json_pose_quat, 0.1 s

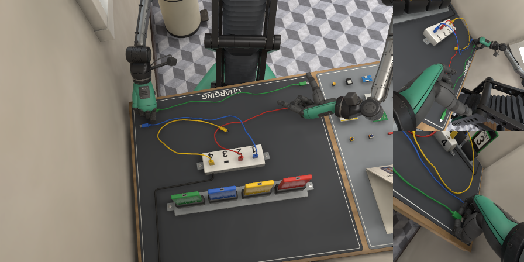R 335 -302 -4, 5 -16 -99, 97 26 1, 4, tips 18 33 106, 18 60 107, 7 43 72, -10 40 64, -21 39 58. L 287 167 110, -79 -58 -19, -59 66 47, 71, tips 15 12 123, 15 -104 124, 6 -43 74, -10 -40 66, -21 -39 59. Base. Camera 771 2 1021, -34 -13 -93, -10 99 -10
{"right": {"position": [0.335, -0.302, -0.004], "rotation": [0.069, 0.608, 0.790, -0.047], "gripper": 0.004, "thumb": [0.018, 0.033, 0.106], "index": [0.018, 0.060, 0.107], "middle": [0.007, 0.043, 0.072], "ring": [-0.010, 0.040, 0.064], "little": [-0.021, 0.039, 0.058]}, "left": {"position": [0.287, 0.167, 0.110], "rotation": [0.635, 0.412, -0.652, 0.043], "gripper": 0.071, "thumb": [0.015, 0.012, 0.123], "index": [0.015, -0.104, 0.124], "middle": [0.006, -0.043, 0.074], "ring": [-0.010, -0.040, 0.066], "little": [-0.021, -0.039, 0.059]}, "base": [0.000, 0.000, 0.000]}

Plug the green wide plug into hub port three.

{"right": {"position": [0.334, -0.302, -0.003], "rotation": [0.068, 0.608, 0.790, -0.049], "gripper": 0.000, "thumb": [0.019, 0.040, 0.102], "index": [0.020, 0.052, 0.103], "middle": [0.007, 0.043, 0.069], "ring": [-0.010, 0.040, 0.061], "little": [-0.020, 0.039, 0.055]}, "left": {"position": [0.290, 0.163, 0.112], "rotation": [0.623, 0.414, -0.662, 0.046], "gripper": 0.051, "thumb": [0.015, -0.005, 0.124], "index": [0.015, -0.093, 0.125]}}
